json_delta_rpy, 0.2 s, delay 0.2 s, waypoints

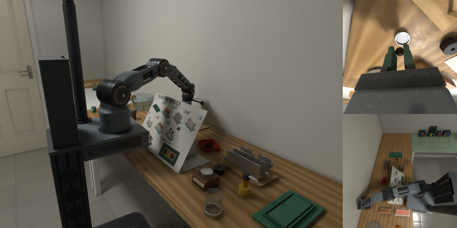R 621 224 893, 1 0 -100, -60 -80 0, 19. Base. Camera -201 -940 1364, 49 82 -31, 86 -51 2

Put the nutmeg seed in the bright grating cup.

{"arm": {"position": {"x": -1.4, "y": -7.7, "z": -28.5}, "rotation": {"roll": -0.2, "pitch": 0.2, "yaw": 0.0}, "grip": 0.17}}
